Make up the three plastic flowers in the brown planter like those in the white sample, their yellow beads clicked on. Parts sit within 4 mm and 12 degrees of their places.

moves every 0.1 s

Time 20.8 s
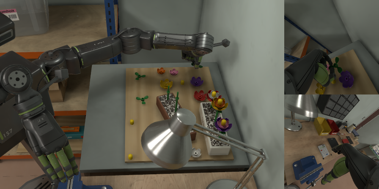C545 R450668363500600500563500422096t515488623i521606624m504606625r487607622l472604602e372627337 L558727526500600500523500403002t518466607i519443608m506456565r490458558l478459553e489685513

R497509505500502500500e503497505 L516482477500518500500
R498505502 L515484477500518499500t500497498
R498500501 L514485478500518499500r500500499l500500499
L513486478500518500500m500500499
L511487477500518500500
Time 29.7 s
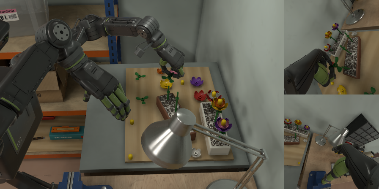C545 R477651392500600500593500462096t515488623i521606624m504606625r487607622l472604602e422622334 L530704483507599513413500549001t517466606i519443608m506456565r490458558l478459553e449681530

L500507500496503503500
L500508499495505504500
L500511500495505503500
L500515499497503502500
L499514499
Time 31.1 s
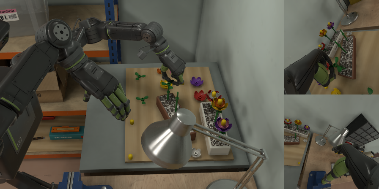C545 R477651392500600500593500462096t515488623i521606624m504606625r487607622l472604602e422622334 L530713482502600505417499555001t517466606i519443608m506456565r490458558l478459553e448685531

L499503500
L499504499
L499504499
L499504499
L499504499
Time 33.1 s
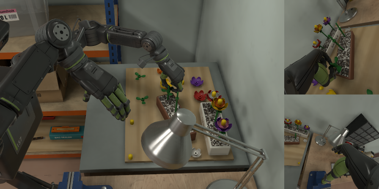C545 R477651392500600500593500462096t515488623i521606624m504606625r487607622l472604602e422622334 L530723482502600505417499555001t517466606i519443608m506456565r490458558l478459553e447689532

Lt501500500i500501500
Lt500502500i500498500
Lt500505501i500495500
Lt499508500i499490500m500500502r500500502l500500502
Lt500504500i499493500m500501505
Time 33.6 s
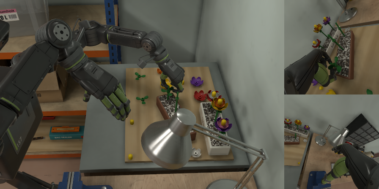C545 R477651392500600500593500462096t515488623i521606624m504606625r487607622l472604602e422622334 L530723482502600505417499555007t517469606i519440608m506456565r490458558l478459553e447689532

Lm500500506l501502503
L499498499m500500506r500500502l501502503
L499495499l501501504
L499491499r500500502
L499484499m500500501r500500502l500500502
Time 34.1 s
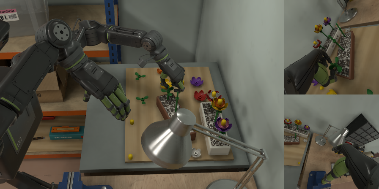C545 R477651392500600500593500462096t515488623i521606624m504606625r487607622l472604602e422622334 L530722482502600505417499555012t517472606i518434608m506456573r490459562l479461558e447688532

L499476499r500500502
L499475499r500500502l500500501
L499480499
L499487499r500501501
Lr500501501
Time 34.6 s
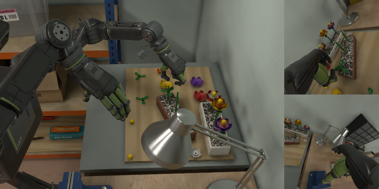C545 R477651392500600500593500462096t515488623i521606624m504606625r487607622l472604602e422622334 L530712483502600505417499555012t517472606i518434608m506456574r490459565l479461560e448685530

hold
Lr500500501
hold
L499498499t500501501i499499502
Lt501507509i498491511
Lt501521517i497476517
Lt500532515i498469512
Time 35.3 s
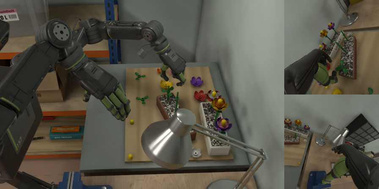C545 R477651392500600500593500462096t515488623i521606624m504606625r487607622l472604602e422622334 L530712483502600505417499555027t518481617i515422621m506456574r490459566l479461560e449685530

Lt498530507i500476504
Lt497518500i501485498
Lt498508499i501494499
Li500497499
hold
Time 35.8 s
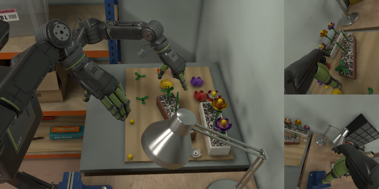C545 R477651392500600500593500462096t515488623i521606624m504606625r487607622l472604602e422622334 L530712483502600505417499555071t515511623i515394624m506456574r490459566l479461560e449685530

hold
hold
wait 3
L504501501t500496502i500504502
L511503503499499500500t500491502i500509502
L522506506499496500500t500490502i500510502
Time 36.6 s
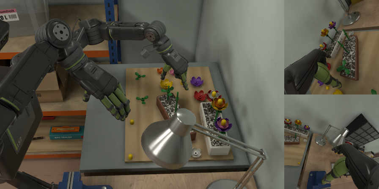C545 R477651392500600500593500462096t515488623i521606624m504606625r487607622l472604602e422622334 L533713483502600504416499555065t515508624i515400625m506456574r490459566l479461560e450686529

L532509510499494500500t500494500i500502500e517499485
L539513512499492500500t500497500i500503499
L543515514498491500500t500492499i500502498
L543518514498491500500t500496500i500504498
L540519513499491500500t500496500i500500499
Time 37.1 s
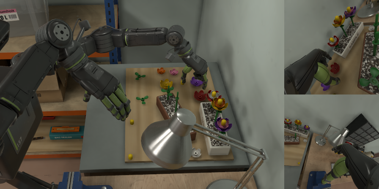C545 R477651392500600500593500462096t515488623i521606624m504606625r487607622l472604602e422622334 L554720490500600500409500542048t516496624i515410626m506456574r490459566l479461560e461687516

L530521510500493500500
L519522506500496499500t500494500i500504500r500500499l500500499
L509518503500498499500t500497500i500504500r500501500l501500500
L502512500t500496500i500505500
L499505499t499500500i500501500r500500501
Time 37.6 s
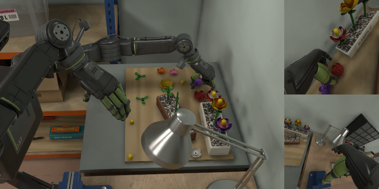C545 R477651392500600500593500462096t515488623i521606624m504606625r487607622l472604602e422622334 L564731494500600500407500536041t515492625i515415625m506456574r490460566l479461560e468689505

hold
Lt500501500i500499500
hold
hold
L500503500
L501509501500499500500
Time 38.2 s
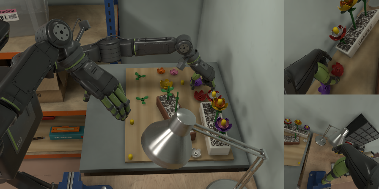C545 R477651392500600500593500462096t515488623i521606624m504606625r487607622l472604602e422622334 L565733494500600500407500536043t515493625i515414625m506456574r490460566l479461560e468690504

L502514501
L501515501
L500512499
L499507500
L498502500
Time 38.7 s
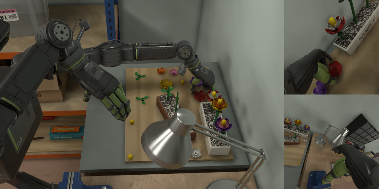C545 R477651392500600500593500462096t515488623i521606624m504606625r487607622l472604602e422622334 L566739495500600500406500535043t515493625i515414625m506456574r490460566l479461560e469693501

hold
hold
Lt500495500i500506500
Lt500489500i500512500
Lt500489500i500512500
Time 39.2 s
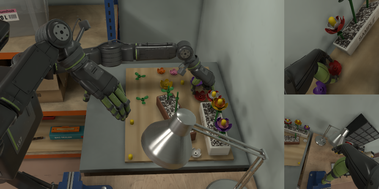C545 R477651392500600500593500462096t515488623i521606624m504606625r487607622l472604602e422622334 L566739495500600500406500535031t515486625i515422626m506456574r490460566l479461560e469693501

Lt500490500i500512500
L498499499t500491500i500499500
Lt500500499i500502499r500500499
Lt501497499i501507499m500500498r500500497l500500498
Lm500500497
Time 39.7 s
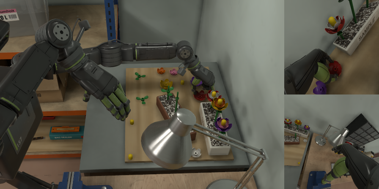C545 R477651392500600500593500462096t515488623i521606624m504606625r487607622l472604602e422622334 L566739495500600500406500535027t515483624i515426625m507456573r490460565l479461558e469693501

Lt500495499i500508499m500500497r500500497l500500497
Li500506499m500500497r500500497
Lm500500497l500500498
Lm500500497r499499498l500499498
hold
L498498499
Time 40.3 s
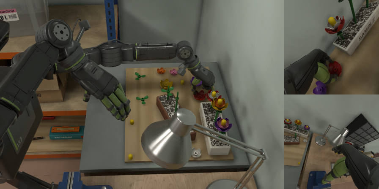C545 R477651392500600500593500462096t515488623i521606624m504606625r487607622l472604602e422622334 L566740495500600500406500535027t515484624i515427625m507456567r490459561l479460555e469693501

L498495499m500500499r500499498l500500499
L498491499
L498483499
L497475498
L493465496500499500500
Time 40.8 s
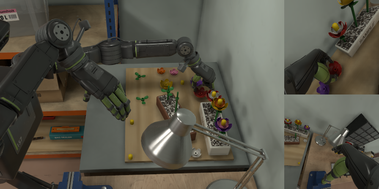C545 R477651392500600500593500462096t515488623i521606624m504606625r487607622l472604602e422622334 L565734495500600500406500535027t515484624i515427625m507456567r490458559l478460554e469690502

L488457494e492482518
L480455492501498500500
L474456489501498501500
L471459487501498501500
L469461486500498501500
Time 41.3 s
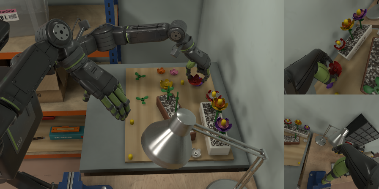C545 R477651393500600500593500462096t515488623i521606624m504606625r487607622l472604602e422622334 L556714491499600501405499532027t515484624i515427625m507456567r490458559l478460554e462682515

L467462485500497501500
L465464484501497502500
L465466484e489485511
L465468484500499501500
L468475486500499501500
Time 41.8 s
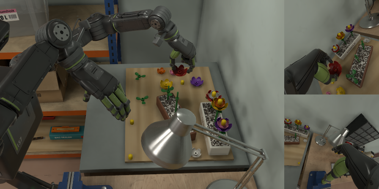C545 R477651392500600500593500462096t515488623i521606624m504606625r487607622l472604602e422622334 L537694482497600502404497528027t515484624i515427625m507456567r490458559l478460554e455675523

L474483489500499501500
L485495493
L494505497
hold
hold
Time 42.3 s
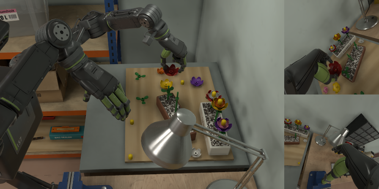C545 R477651392500600500593500462096t515488623i521606624m504606625r487607622l472604602e422622334 L530692480496600502404496527027t515484624i515427625m507456567r490458559l478460554e453675525

L499499498
hold
hold
hold
L498503499
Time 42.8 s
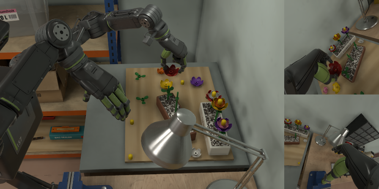C545 R477651392500600500593500462096t515488623i521606624m504606625r487607622l472604602e422622334 L530692479496600502404496527027t515484624i515427625m507456567r490458559l478460554e453675525

L498508499
L497516499500499501500
L496522498499499501500
L496525498
L498522499
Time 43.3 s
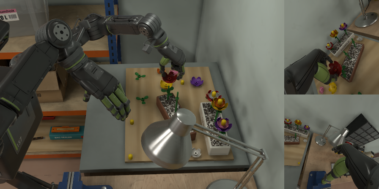C545 R477651392500600500593500462096t515488623i521606624m504606625r487607622l472604602e422622334 L529702479495600501404495526027t515484624i515427625m507456567r490458559l478460554e451679527

L499515499
L499509499
L498504499
hold
hold
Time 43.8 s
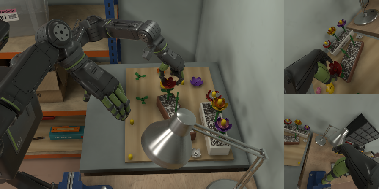C545 R477651392500600500593500462096t515488623i521606624m504606625r487607622l472604602e422622334 L529707479495600501404495526027t515484624i515427625m507456567r490458559l478460554e451681528

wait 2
L499499500500501500500
L500500500
L500501500
L499503499
L498504499
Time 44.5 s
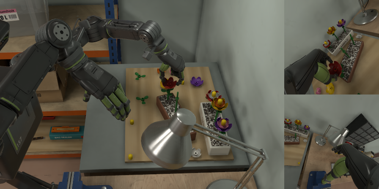C545 R477651392500600500593500462096t515488623i521606624m504606625r487607622l472604602e422622334 L529708479495600501404495527027t515484624i515427625m507456567r490458559l478460554e450682528

L498504499
L499504499
L499505499
L499505499e499499501
L499504499
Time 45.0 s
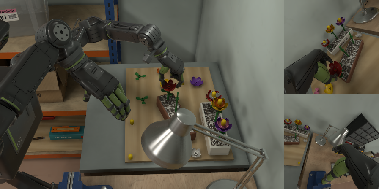C545 R477651392500600500593500462096t515488623i521606624m504606625r487607622l472604602e422622334 L529711479495600501404495527027t515484624i515427625m507456567r490458559l478460554e450682529

L499503499
L498505500
L498504500
L499504499
L499503499
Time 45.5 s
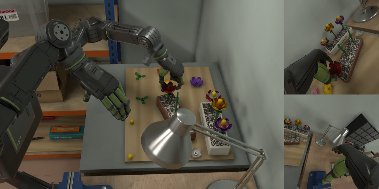C545 R477651392500600500593500462096t515488623i521606624m504606625r487607622l472604602e422622334 L529714479495600501404495527027t515484624i515427625m507456567r490458559l478460554e449683530

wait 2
Lt501495500i501504500
Lt500498500i500502500
Lt500501500i500499500
Lt500504500i500497500
Lt500506500i500495500
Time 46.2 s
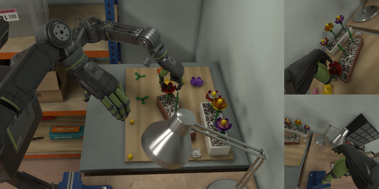C545 R477651392500600500593500462096t515488623i521606624m504606625r487607622l472604602e422622334 L529715479495600501404495527029t515485624i515426626m507456567r490458559l478460554e449683530

Li500493500m500500503r500500502l500500502
Lt500501500m500500505r500500503l501502503
Lt500499500m500500506r500500504l501502503
Ll501501503
L499496499m500500503r500500502
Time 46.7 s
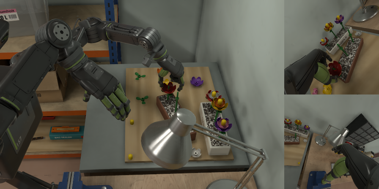C545 R477651392500600500593500462096t515488623i521606624m504606625r487607622l472604602e422622334 L529715479495600501404495527036t515489624i515419626m507456573r490459563l479462558e449683530

L499492499t500499500r500500502
L499488499l500499501
L499487499
L499488499r500501501
L499490499
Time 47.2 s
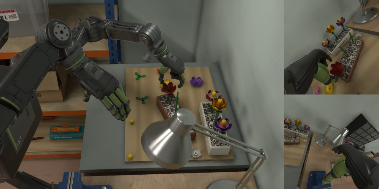C545 R477651392500600500593500462096t515488623i521606624m504606625r487607622l472604602e422622334 L529711479495600501404495527035t515488624i515419626m507456574r490459565l479461559e450682529

Lr500501501
hold
hold
Lt500501500i500499500
L498498499t500506501i502492501m499499511
Lt500514501i505484501m498488533
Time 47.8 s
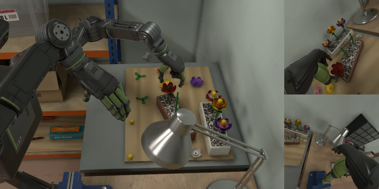C545 R477651392500600500593500462096t515488623i521606624m504606625r487607622l472604602e422622334 L529709479495600501404495527042t515492625i516413626m506456582r490460566l479461559e450681529

Lt500520499i506483499m499459546
L499499499t500517498i507485498m501445536
Li504491498m502452515
Lm501474502
hold
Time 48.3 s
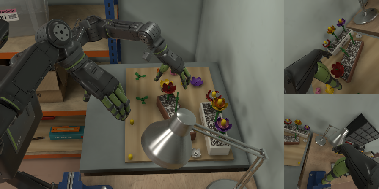C545 R477651392500600500593500462096t515488623i521606624m504606625r487607622l472604602e422622334 L529709479495600501404495527096t515512623i523394624m506395626r490460566l479461559e450681529

hold
hold
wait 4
L499491498t500497501i500503501m500504500
L500484494500501499500t500494501i500506501m500505500
L505477482500502499500
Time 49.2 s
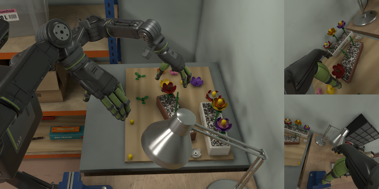C545 R477651393500600500593500462096t515488623i521606624m504606625r487607622l472604602e422622334 L529706478496600501404495527096t515509624i523398625m506397625r490460566l479461559e451681528

L510474470501503499500t500494500i500505500m500505500
L514475458502504499500i500504500m500505500e525483468
L516479451502505498500t500495500i500505500m500505500
L516485448503506497500t500496500i500504500m500505500
L516489448503507497500t500494500i500505500m500505500
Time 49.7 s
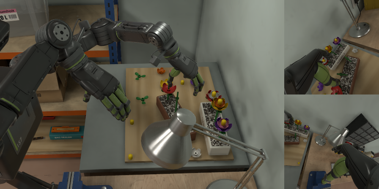C545 R477651392500600500593500462096t515488623i521606624m504606625r487607622l472604602e422622334 L538695454499600505407497536079t515500624i523407625m506405625r490460566l479461559e463673511

L517495448503507497500i500504500m500505500
L517500447502507497500t500494500i500505500m500505500
L516509448502507497500t500495500i501505500m500505500
L515518452502507497500t500494500i501505500m500505500e511503461
L513531460502506497500t500495500i500505500m500505500
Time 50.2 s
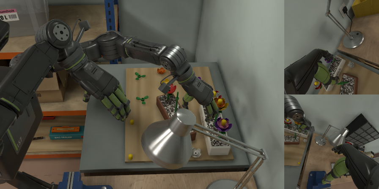C545 R477651392500600500593500462096t515488623i521606624m504606625r487607622l472604602e422622334 L547698430503600509412499547064t515492624i524414625m506412625r490460566l479461559e473672487

L510541469502505497500t500495500i500505500m500505500
L506549480501504498500t500495500i500505500m500505500
L502550489501503498500m500505500
L500546495t501497500m500502500
L499538498500501499500t500501500
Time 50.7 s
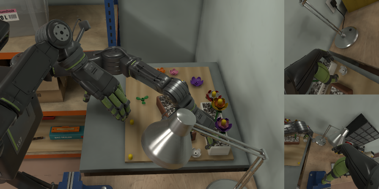C545 R477651392500600500593500462096t515488623i521606624m504606625r487607622l472604602e422622334 L551725419507599512415500553051t515486624i524420625m506419625r490460566l479461559e475684481

L499526500t500496500i500503500m500502500r500500499
L498517501t500500501i500501500m500501500r500500501e501506500
L499507501r500500501
Lt500501500
hold
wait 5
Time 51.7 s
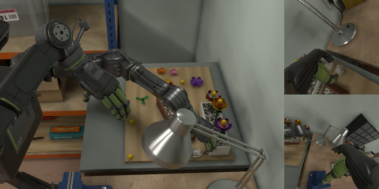C545 R477651392500600500593500462096t515488623i521606624m504606625r487607622l472604602e422622334 L551731420508599512415500553049t515485624i524421625m506420625r490460567l479461559e475688482

L499499501
hold
hold
hold
L499504500
L500509501
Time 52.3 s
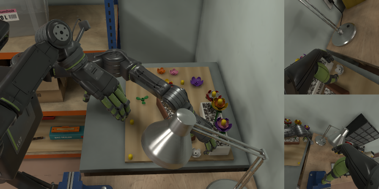C545 R477651392500600500593500462096t515488623i521606624m504606625r487607622l472604602e422622334 L551732420508599512415500553049t515485624i524421625m506420625r490460567l479461559e475688482

L501514501
L501516501
L500513500
L498508500
hold
